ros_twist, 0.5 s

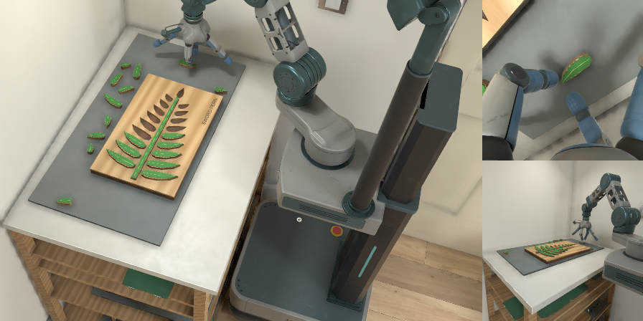R 565 -258 69, 0 0 -100, 5 -100 0, 22, tips 0 -20 158, 124 0 139, 0 20 158, -124 0 138. Base. Camera 91 1109 1491, 11 -58 -81, -95 -29 8

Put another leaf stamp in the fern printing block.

twist: {linear: {x: 0.007, y: -0.009, z: -0.072}, angular: {x: 0.00, y: 0.00, z: 0.00}}
gripper: {position: 0.022}
thumb: {thumb_x: 0.000, thumb_y: 0.000, thumb_z: 0.000}
index: {index_x: 0.000, index_y: 0.000, index_z: 0.000}
middle: {middle_x: 0.000, middle_y: 0.000, middle_z: 0.000}
ring: {ring_x: 0.000, ring_y: 0.000, ring_z: 0.000}
cmd_vel: {linear: {x: 0.000, y: 0.000}, angular: {z: 0.000}}
